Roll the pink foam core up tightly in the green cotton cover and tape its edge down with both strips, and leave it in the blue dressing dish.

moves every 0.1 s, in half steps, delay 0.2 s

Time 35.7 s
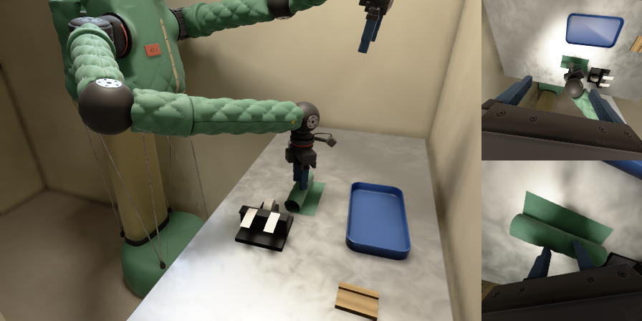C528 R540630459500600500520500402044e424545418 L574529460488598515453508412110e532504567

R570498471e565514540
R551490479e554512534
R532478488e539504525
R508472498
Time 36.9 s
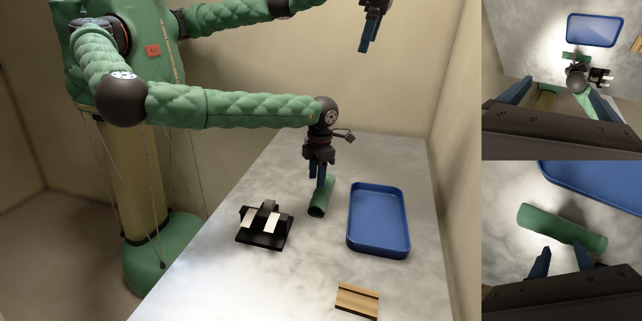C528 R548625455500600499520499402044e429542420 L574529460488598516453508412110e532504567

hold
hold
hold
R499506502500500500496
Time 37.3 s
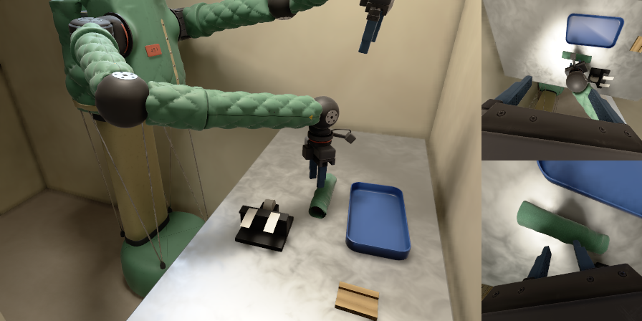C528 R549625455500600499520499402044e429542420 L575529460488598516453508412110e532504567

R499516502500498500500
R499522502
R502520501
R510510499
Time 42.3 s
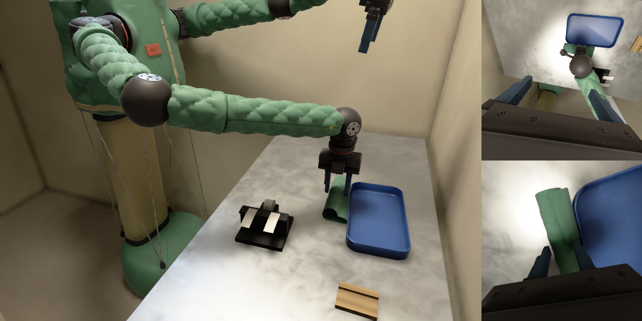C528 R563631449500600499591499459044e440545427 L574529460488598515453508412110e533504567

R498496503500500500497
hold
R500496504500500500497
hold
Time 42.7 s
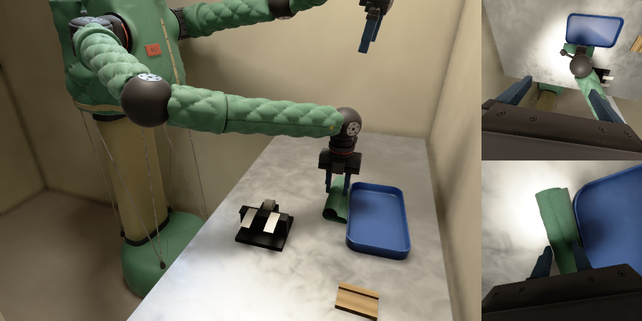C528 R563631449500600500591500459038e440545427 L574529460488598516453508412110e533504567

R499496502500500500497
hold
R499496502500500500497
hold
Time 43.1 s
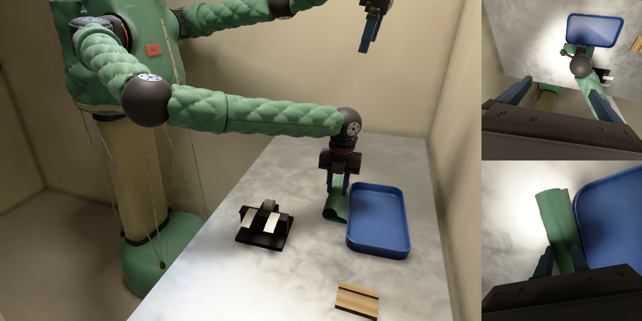C528 R563631449500600500591500459032e440545427 L574529460488598515453508412110e533504567

R498498503500500500497
hold
R498498503500500500497
hold
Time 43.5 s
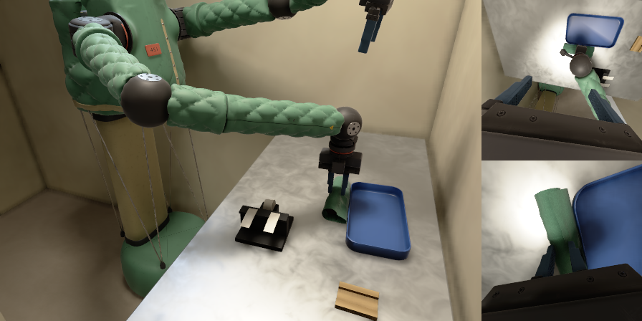C528 R563631449500600500591500459026e440545427 L574529460488598515453508412110e533504567

R499500502500500500497
hold
R498502503500500500497
hold
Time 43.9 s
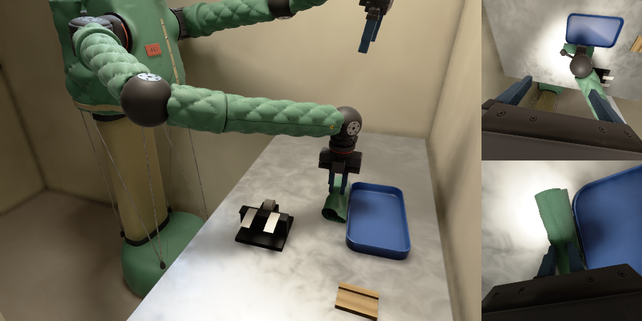C528 R563630449501600500591499459022e440545427 L574529460488598515453508412110e532504567

R498502503499500502497
hold
R498504503500500500497
hold
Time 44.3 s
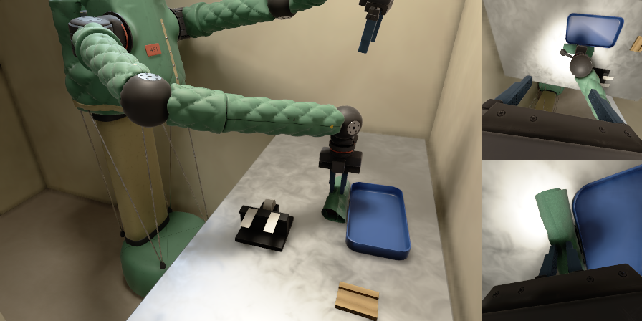C528 R563630449500600500591500459018e440545427 L574529460488598515453508412110e532504567

hold
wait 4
R496502502
hold
R498500503
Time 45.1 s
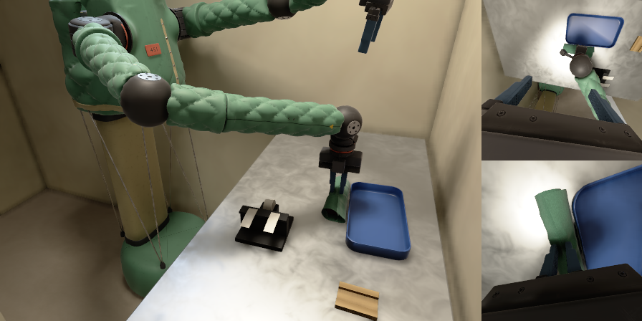C528 R563630449501600500591499459016e440545427 L574529460488598515453508412110e532504567

R498498503
hold
hold
hold
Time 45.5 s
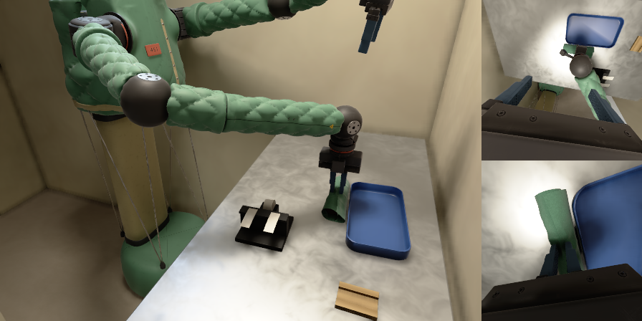C528 R563630449501600500591500459015e440545426 L574529460488598516453508412110e532504567

R498490503
R498482503
R499478502
R499478502
hold
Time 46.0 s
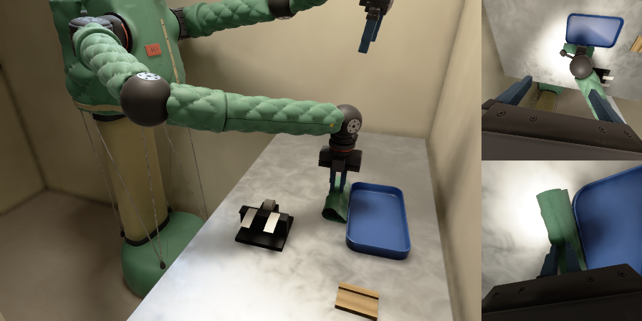C528 R563628449500600500591500459015e440544426 L574529460488598516453508412110e533504567

R500492504
hold
R499496502500500500540 L496498507
R497496501500500500540
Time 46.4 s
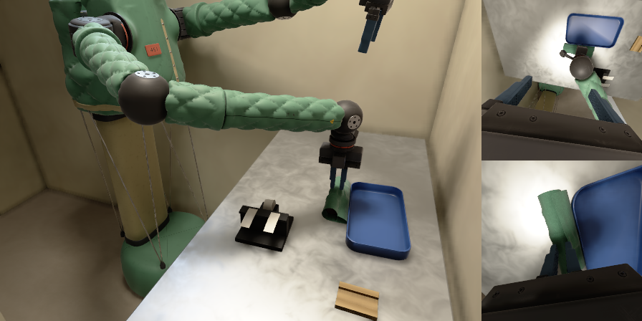C528 R563626449501600500591500459015e440543426 L574529460488598515453508412110e533504567

R496496502500500500540
R498496503500500500540
R498496503500500500540
R501496503500500500524
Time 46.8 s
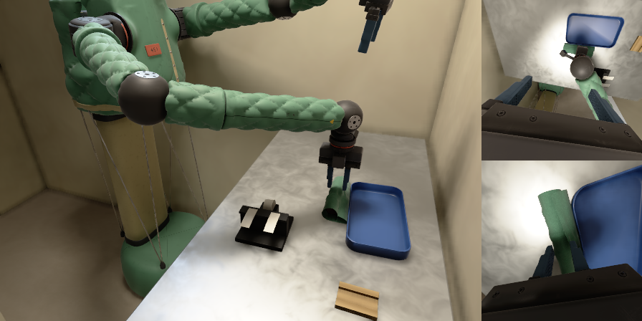C528 R562626449500600500591500459042e439543426 L574529460488598515453508412110e533504567

hold
hold
R501496503
R508496498
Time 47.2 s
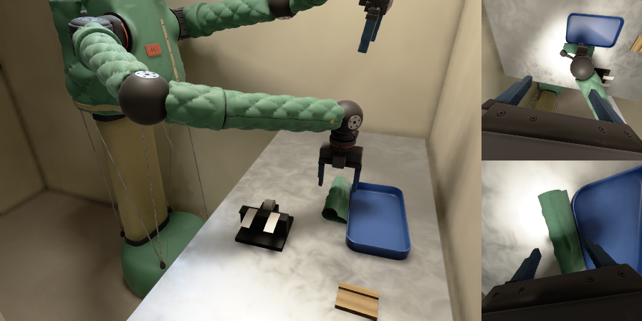C528 R563626449500600501591500459085e440543426 L574529460488598515453508412110e533504567

R516498496
R516508496
R510518499497500501500
R503526499
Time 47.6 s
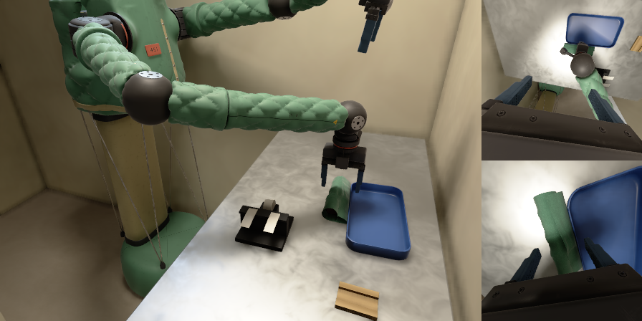C528 R565626448500600501591500459085e441544427 L574529460488598515453508412110e533504567

R501524503
R502518501
R507506500
R511498497
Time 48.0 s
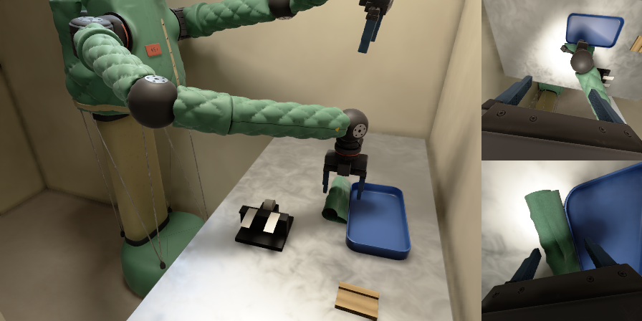C528 R566632447500600500591500459085e443547429 L574529460488598516453508412110e533504567

R511496497
R508496498
R508496498
R510496499
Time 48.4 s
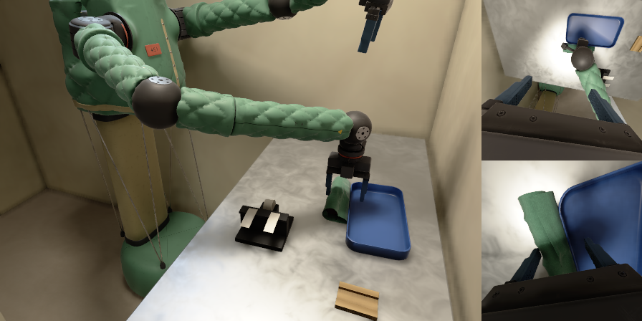C528 R568633446500600500591500459085e445548430 L574529460488598515453508412110e533504567

R510498499
R510498499
R508496498e525506521
hold
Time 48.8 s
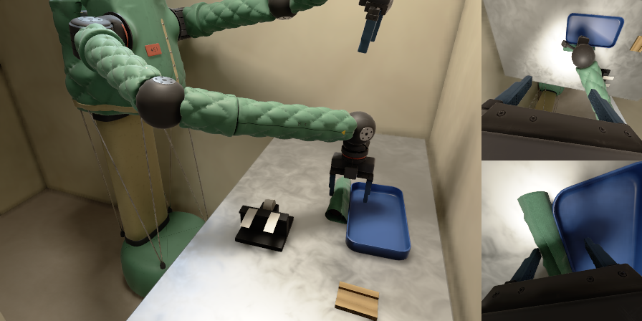C528 R571633445500600500591500459085e447548431 L574529460488598516453508412110e533504567

hold
hold
hold
hold
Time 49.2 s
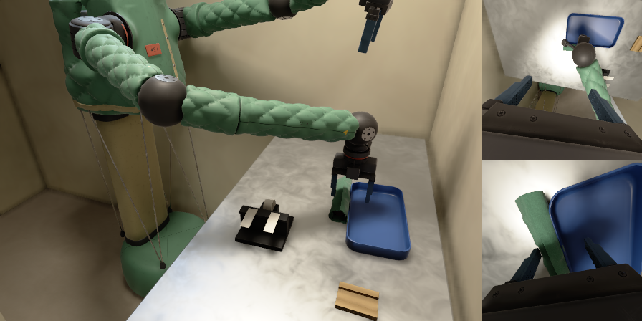C528 R572633445500600500591500459085e448547432 L574529460488598515453508412110e533504567

R499498502
hold
hold
R498494503499498495500
R498492503495496488500
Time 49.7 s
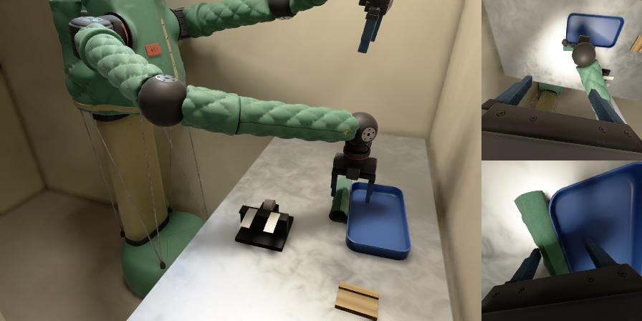C528 R572633445500600500591500459085e448547432 L574529460488598515453508412110e533504567

R495488504492494482500
R497486505491494479500
R498488503494496483500
R499492506495496488500
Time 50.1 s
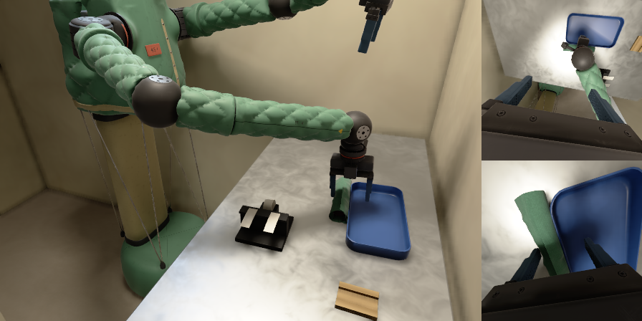C528 R571632445508600497592491462085e444547429 L574529460488598516453508412110e533504567

R500494504497498494500
hold
hold
hold
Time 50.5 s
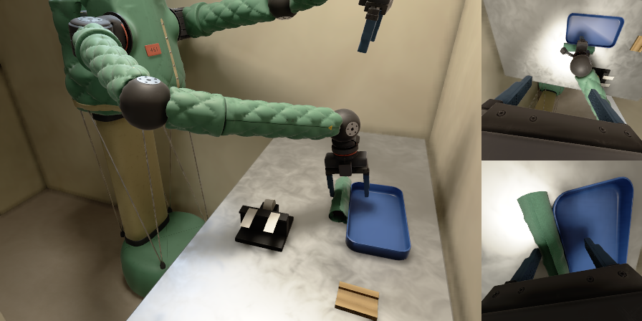C528 R571631445518598493592481465085e439546426 L574529460488598515453508412110e533504567

R478500510500500500460
R460504516498500499460 L495496504
R470502513498500499460
R487498506500500500461
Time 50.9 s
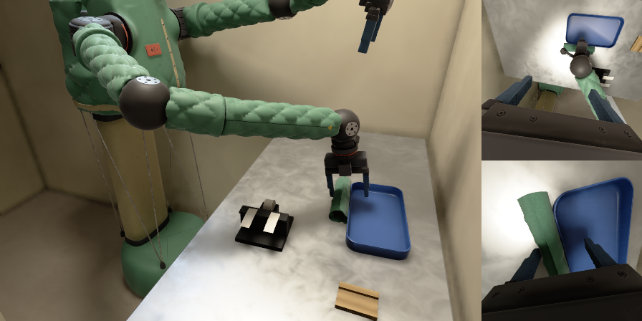C528 R570631446518598493592481465085e438547426 L574529460488598515453508412110e533504567

R500496504
hold
hold
hold
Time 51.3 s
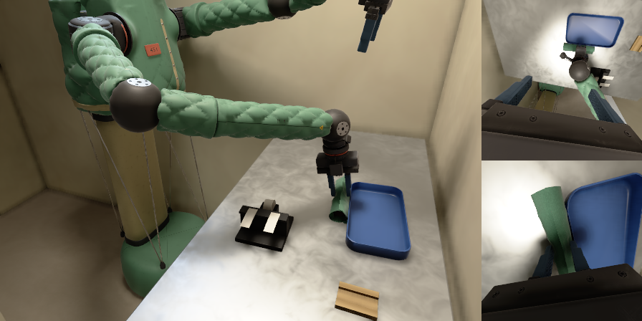C528 R566632447518598493591480465032e435547424 L574529460488598515453508412110e533504567

hold
hold
hold
hold
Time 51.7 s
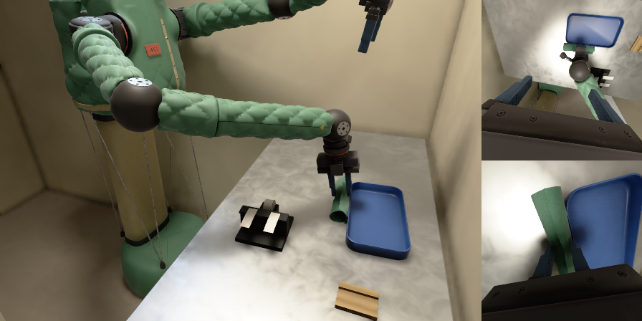C528 R566631447518598493592481465032e435547424 L574529460488598516453508412110e533504567

hold
hold
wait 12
R498502503497500489500e499510502
R498502503491500479500
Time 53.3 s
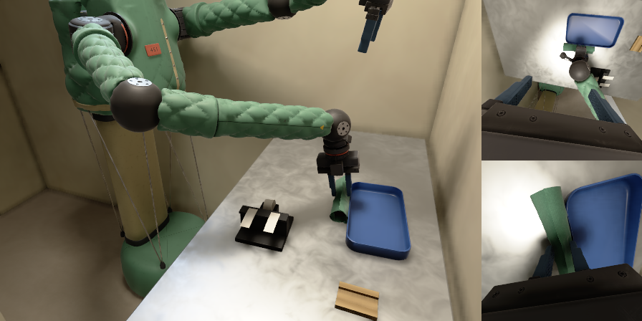C528 R566631447518598493592480465032e435547424 L574529460488598515453508412110e533504567

R495502501487500470500
R496502502487500467500
R496502502486500464500
R498502503486500464500e474526492
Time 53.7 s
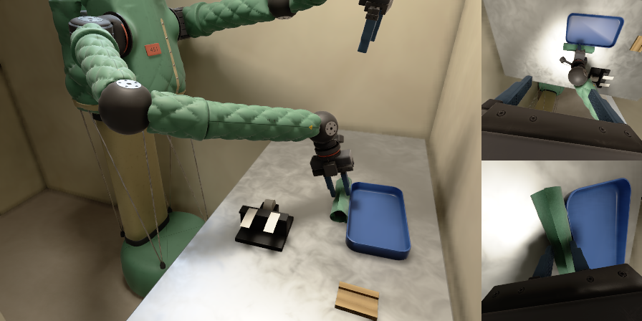C528 R566632447534593487587463467032e430547421 L574529460488598515453508412110e533504567

R496502502486500464500
R498502503486500464500
R498502503487500467500
R498502503488500468500
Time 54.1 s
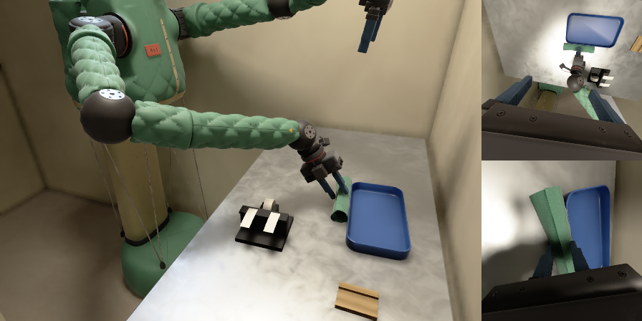C528 R565632447557579478574439472032e421551418 L574529460488598515453508412110e532504567

R498502503489500471500
R496502502490500473500
R498500503494500483500
hold
